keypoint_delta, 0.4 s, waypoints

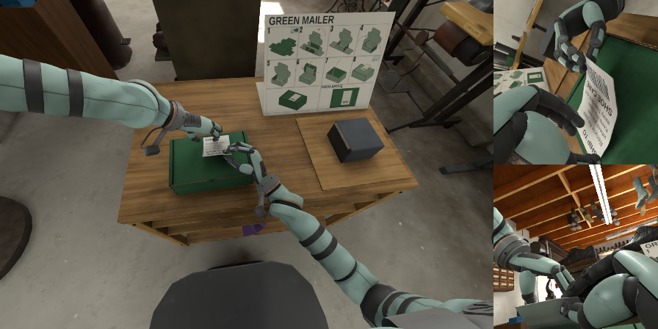R -36 417 260, -94 13 33, 16 -66 73, 0, tips 13 36 103, 18 45 104, 3 47 105. L -99 431 320, 0 97 26, -99 4 -16, 32, tips 13 -17 104, 18 -62 105, 4 -62 105. Base. Head -8 46. Camera 534, 3 87 48, 100 -4 0

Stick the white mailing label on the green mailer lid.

R500511496500501499500501499t501505498i500496498m500499499 L524524502496499500505499501t500500500i500500500m500500500 E501500
